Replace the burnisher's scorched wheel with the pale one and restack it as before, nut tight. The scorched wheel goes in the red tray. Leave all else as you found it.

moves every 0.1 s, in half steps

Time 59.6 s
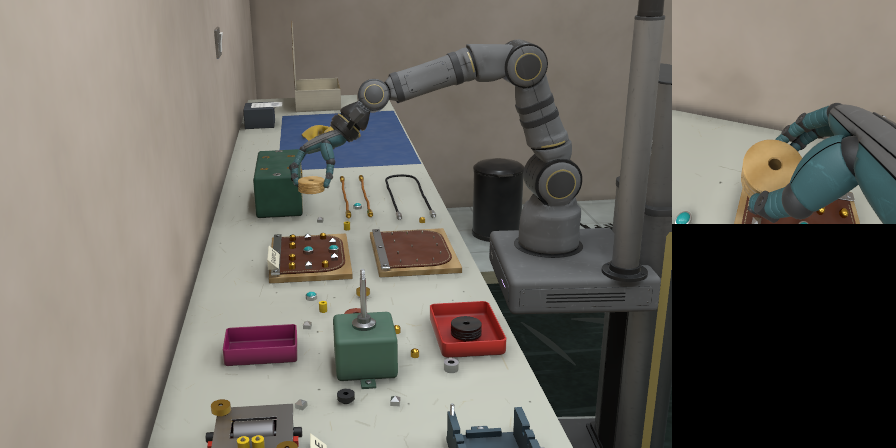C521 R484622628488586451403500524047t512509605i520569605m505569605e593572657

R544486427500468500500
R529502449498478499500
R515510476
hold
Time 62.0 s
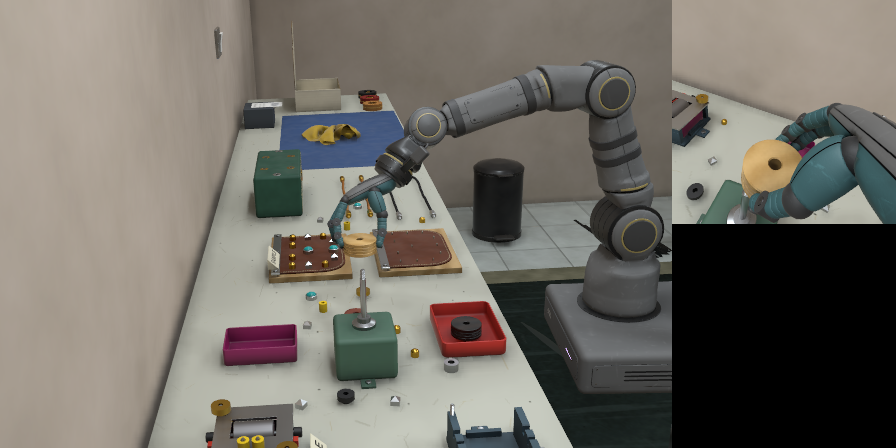C521 R506621541496586450400500508047t512509605i520569605m505569605e610572580

B497515500
hold
hold
hold
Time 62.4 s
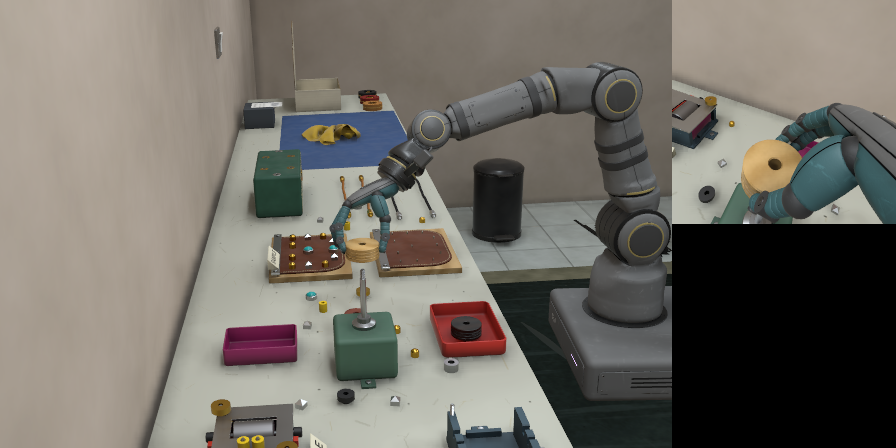C521 R506621537496586449400500508047t512509605i520569605m505569605e611572577

hold
R499514502
R499526502
R499534502
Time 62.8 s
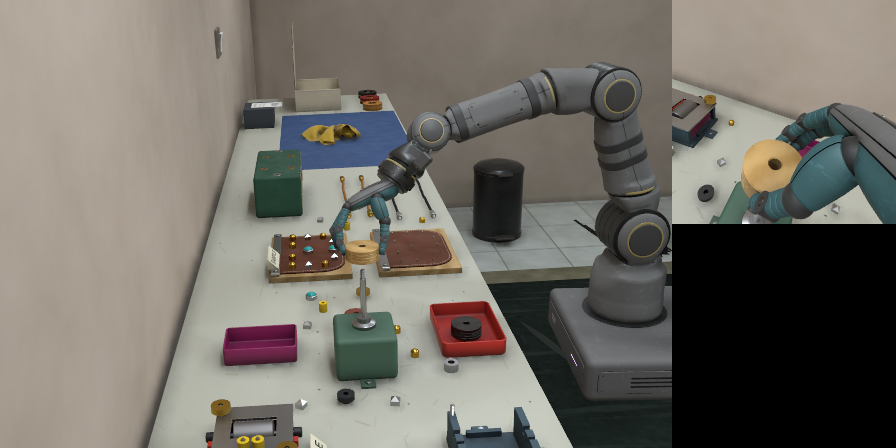C521 R506622538496586449400500508047t512509605i520569605m505569605e610572577

R499534502
R499534502
R500536500
R500552500
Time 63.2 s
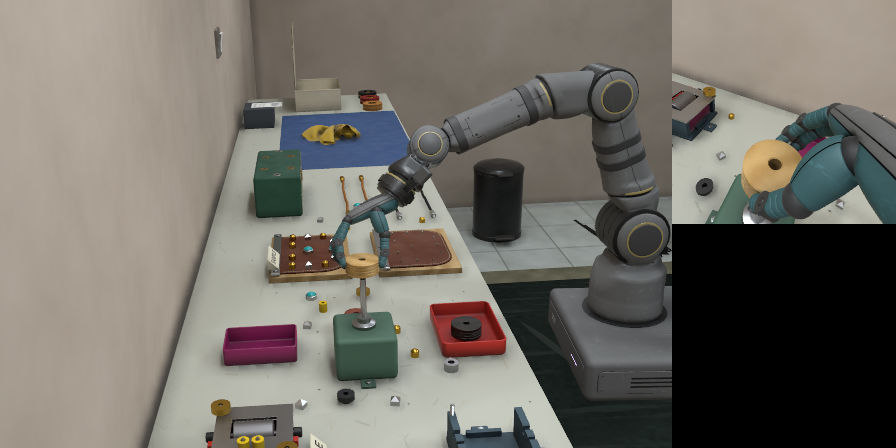C521 R506628538496586449400500508047t512509605i520569605m505569605e609572577

R500568500
R499582502
R500584500
R500572500
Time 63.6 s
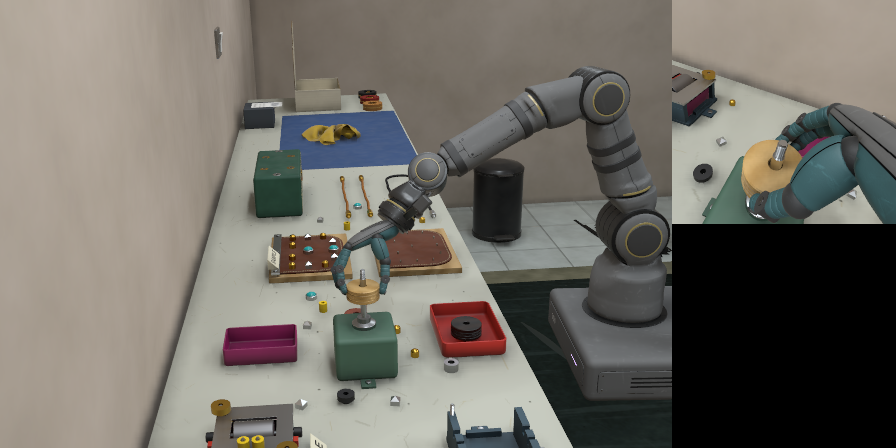C521 R506641538496586449400500508047t512509605i520569605m505569605e605573577

R500554500
R500532500
R500514500
hold
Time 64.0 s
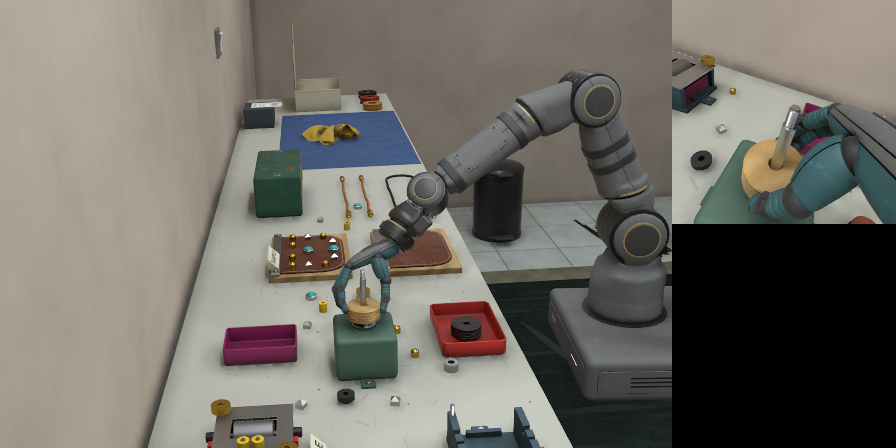C521 R506648538496586449400500508047t512509605i520569605m505569605e603574578

hold
Rt501513499i500494500m500494500
R500502500t500504500i500498500m500498500
Rt500499500i500501500m500501500
R500498500t500499500
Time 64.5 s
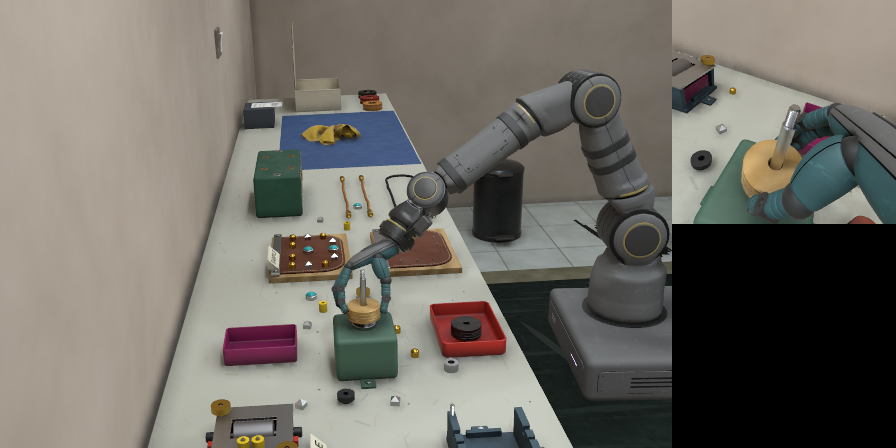C521 R506648538496586449400500508050t512508605i520570605m505570605e603574578

R500484500t500498500i500502500m500502500
R499464502t500498500i500502500m500502500
R500434500t500495500i500505500m500505500
R502408501t500493500i500507500m500507500
